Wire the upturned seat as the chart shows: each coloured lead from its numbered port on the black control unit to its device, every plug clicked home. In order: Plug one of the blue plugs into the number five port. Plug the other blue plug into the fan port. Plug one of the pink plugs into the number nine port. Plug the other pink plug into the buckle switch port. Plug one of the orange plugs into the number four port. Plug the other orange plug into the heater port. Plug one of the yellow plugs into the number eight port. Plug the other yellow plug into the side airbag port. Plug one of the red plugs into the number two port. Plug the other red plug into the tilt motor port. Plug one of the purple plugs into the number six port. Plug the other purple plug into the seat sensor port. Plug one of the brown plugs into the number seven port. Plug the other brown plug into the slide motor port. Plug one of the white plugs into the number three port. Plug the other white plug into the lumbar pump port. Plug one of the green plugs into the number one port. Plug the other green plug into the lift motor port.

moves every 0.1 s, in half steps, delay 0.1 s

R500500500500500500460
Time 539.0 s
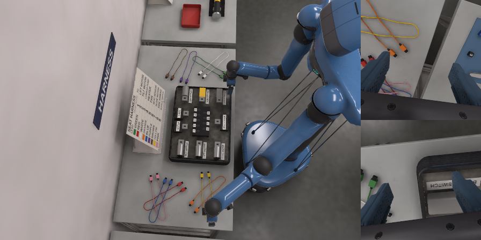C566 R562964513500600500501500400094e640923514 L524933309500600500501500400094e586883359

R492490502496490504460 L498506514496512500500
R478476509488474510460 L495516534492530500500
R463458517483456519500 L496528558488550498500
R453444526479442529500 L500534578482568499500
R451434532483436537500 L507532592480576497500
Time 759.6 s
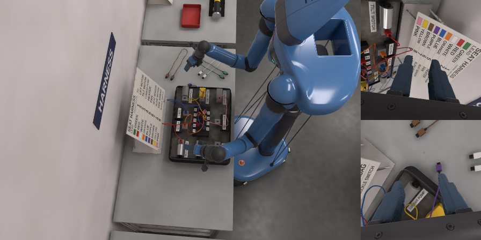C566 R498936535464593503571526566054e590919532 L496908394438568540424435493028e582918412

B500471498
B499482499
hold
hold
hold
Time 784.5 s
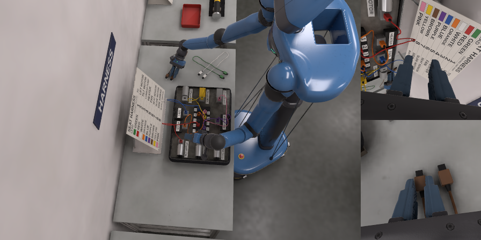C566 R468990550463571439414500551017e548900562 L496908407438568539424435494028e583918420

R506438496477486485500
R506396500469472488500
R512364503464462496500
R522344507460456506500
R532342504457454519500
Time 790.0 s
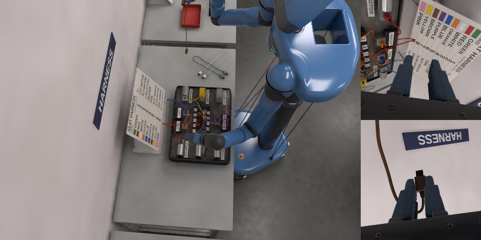C566 R495817557414525455546498411017e543883585 L496908407438568539424435494028e583918420

hold
hold
hold
hold
hold
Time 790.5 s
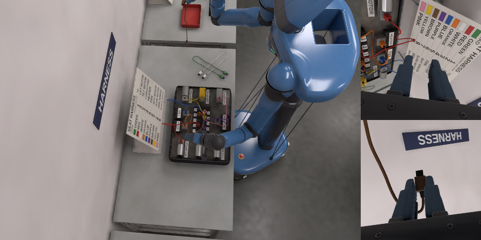C566 R495817557414525455546498411017e543883585 L496908407438568539424435494028e583918420

hold
hold
hold
hold
hold
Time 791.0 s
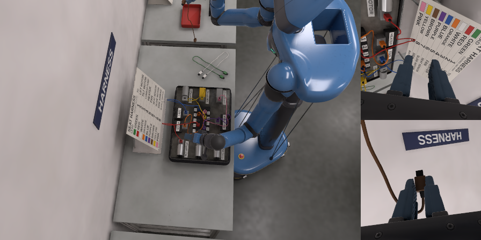C566 R495817557414525455546498411017e543883585 L496908407438568539424435494028e583918420

hold
hold
hold
R492518502496500494500
R484536505491498487500
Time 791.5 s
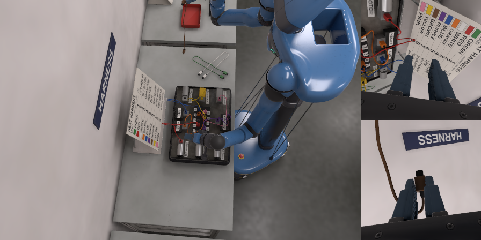C566 R495818557414525455546498411017e544884584 L496908407438568539424435494028e583918420

R482542505489498485500
R484542505489500485500
R484542503489500487500
R486544503489498487500
R488546501489498485500
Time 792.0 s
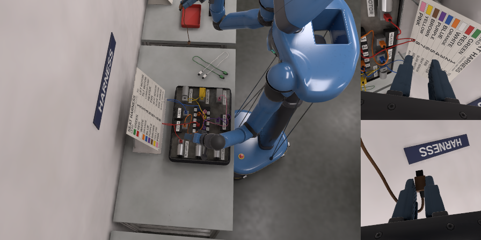C566 R490830558419532451546482413017e548891580 L496908407439568539424435494028e583918420

R488546501491498485500
R490546501491498485500
R490546501489498485500
R490548499489498485500
R492550496491498485500
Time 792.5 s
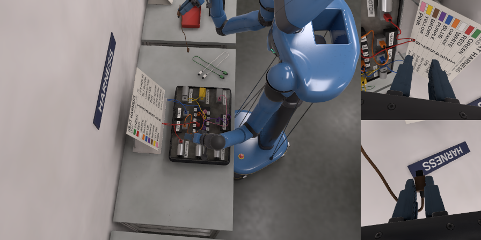C566 R487842558425538446544468416017e551896576 L496908407438568539424435494028e583918420

R494550496491500487500
R496552496491500487500
R498566496491500485500
R500584494491500485500
R507604480495498484500
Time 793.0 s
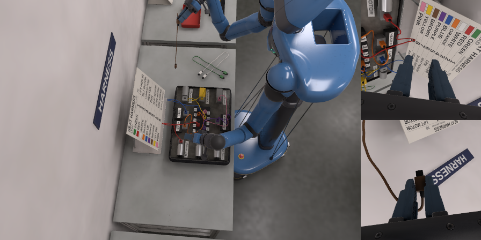C566 R486860557431543441538453420017e560905568 L496908407438568539424435494028e583918420

R516618461499494486500
R524610434504488494500
R530594408508482502500
R537578391514478507500
R541566385517474513500
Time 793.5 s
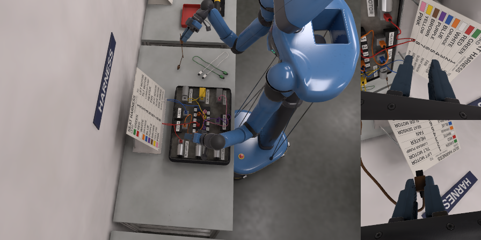C566 R491889540441549436544453423017e579917550 L496908407439568539424435494028e582918420

R541560383519470515500
R541560381519468515500
R539560381519466517500
R539560383519464519500
R541560381519460519500
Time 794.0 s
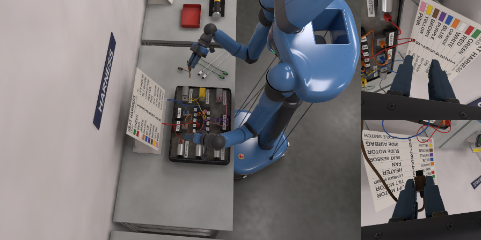C566 R502907507453554430571475434017e597920541 L496908407438568539424435494028e583918420

R541560381519458519500
R541560381519458519500
R539560381517458519500
R539564383515458515500
R537568388515460511500
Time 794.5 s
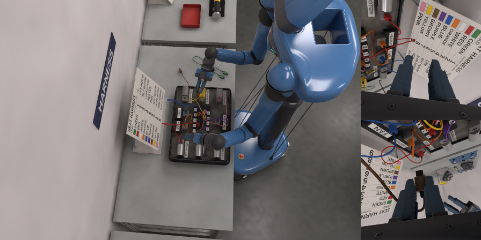C566 R513924474472560425594500465017e599920539 L496908407438568539424435494028e583918420

R532578402514464505500
R527586420514472497500
R517576447512482493500
R508556469509490491500
R501530488506496494500
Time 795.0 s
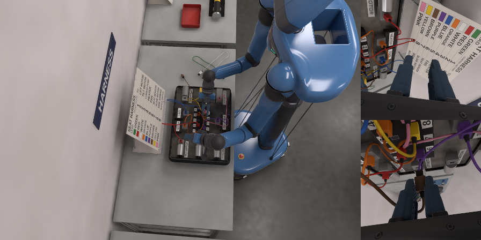C566 R521946452492570429600503492017e592919534 L496908406439568539424435494028e583918420

hold
hold
hold
hold
hold
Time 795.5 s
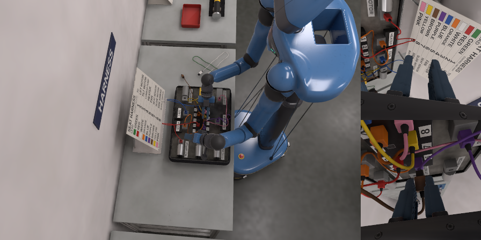C566 R521948451494571430600501492017e592919534 L496908407438568539424435494028e583918420

hold
R498500500
hold
R500500500
hold
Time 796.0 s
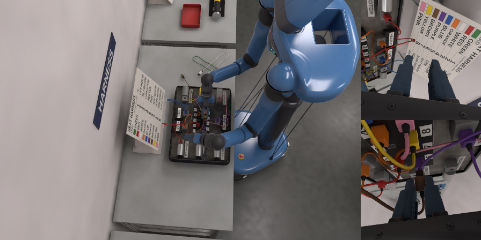C566 R521948451494571430600501492017e591919534 L496908407438568539424435494028e583918420

hold
R500472500
R500444504502502500500
R497434522510502503500
R495438544516504507500
R490460569521504509500
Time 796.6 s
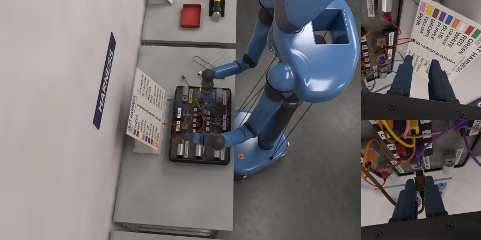C566 R520935456490575435599504490017e590919533 L496908406438568539424435494028e583918420

R487488585525504509500
R488506593527506510500
R488512595531504510500
R488516597533504510500
R486516597535504510500
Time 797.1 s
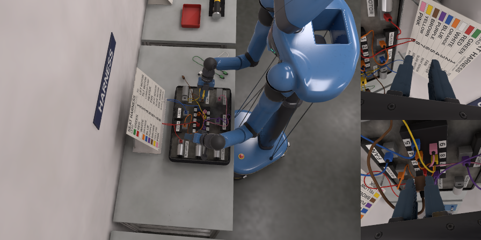C566 R517935481480588457598516489017e593919536 L496908407438568539424435494028e583918420

R486516597537502510500
R488516597539502510500
R488516599541502508500
R486518599540500506500
R486524599542500503500
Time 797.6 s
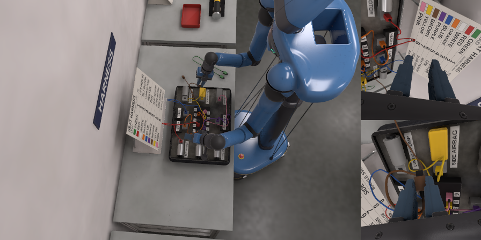C566 R513939508473596490596527495017e596920538 L496908407438568539424435494028e583918420

R488530595544500499500
R489540589544498497500
R491548583542496495500
R491556579540496494500
R490562573540496492500
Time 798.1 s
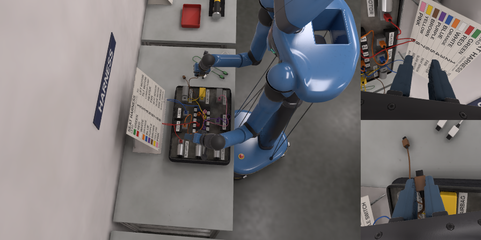C566 R510951532476593526597523507017e597920539 L496908407438568539424435494028e583918420

R492564571537494490500
R492562569535494490500
R492562569533494490500
R492562569529494490500
R492562567527494490500
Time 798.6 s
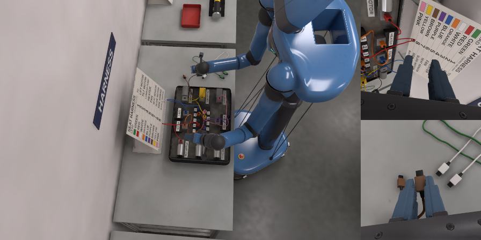C566 R508968551483583554598510517017e596920539 L496908407438568539424435494028e583918420

R492564565525492490500
R494568561523492491500
R493568555521494491500
R496564536514496493500
R499556518506498498515
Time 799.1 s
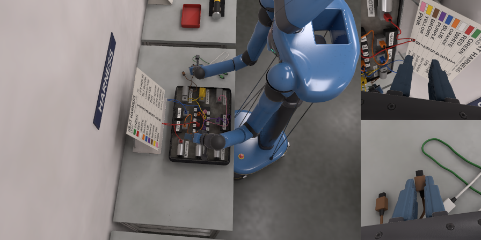C566 R506986566486572568597497522017e589919538 L496908407438568539424435494028e583918420

R502534506
R500510500
hold
hold
hold
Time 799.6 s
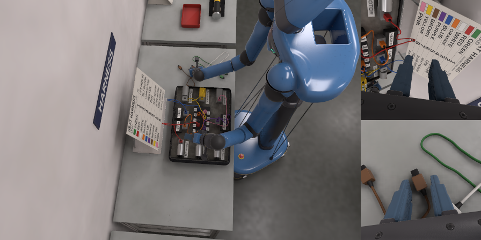C566 R506990567486571569597497523032e587919538 L496908407438568539424435494028e583918420

R502496498500500500504
R505474484504500502500
R508452465512500503500
R509448457518500507500
R512454459523500511500
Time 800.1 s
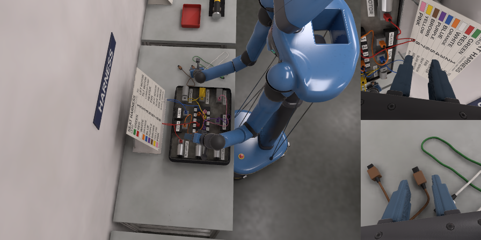C566 R507982560484565574597498523036e590919537 L496908407438568539424435494028e583918420

R509474475516500507500
R502492494
hold
hold
hold
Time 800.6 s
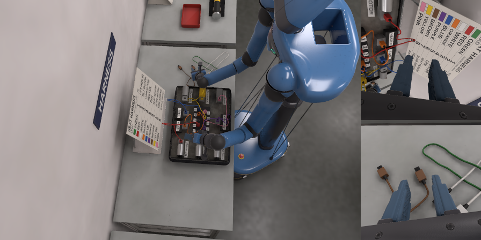C566 R508979557482559579597500523036e591919536 L496908407439568539424435494028e583918420

hold
hold
R502500500
hold
hold
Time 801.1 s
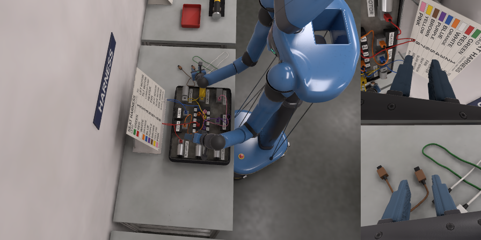C566 R508979557482559579597500523036e591919536 L496908407438568539424435494028e583918420

hold
R495512516502484500496
R490524531504466502500
R490528537504460502500
R490528535504462502500
R492528527502476502500
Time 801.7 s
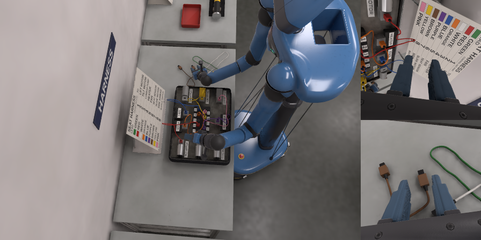C566 R506984564464557574589499545032e600920540 L496908407438568539424435494028e583918420

R497528518
R498522508
R498514502502500500468
R500506500
R500502500
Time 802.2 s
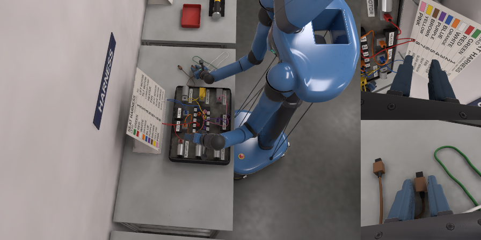C566 R505990567459556572586499551017e599920540 L496908407439568539424435494028e583918420

hold
R502498500
R502474498498500500500
R500444492496502500500
R504422470486506505500
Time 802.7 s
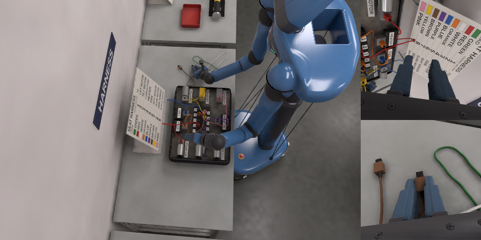C566 R505986567459556571586500551017e602920540 L496908407439568539424435494028e583918420

R509414445476510507500
R512414427469514510500
R511420415463516510500
R511424411458516509500
R510426409454516507500
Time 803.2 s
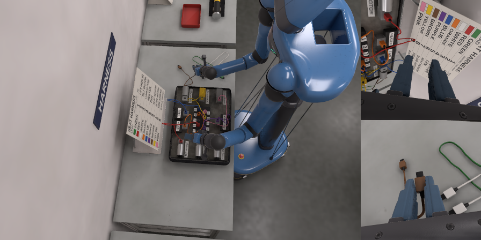C566 R508963549461571558591519538017e606920542 L496907407438568539424435494028e583918420

R510426407450516505500
R510426403448516503500
R512432397446514499500
R513442389444514497500
R515458381444512495500
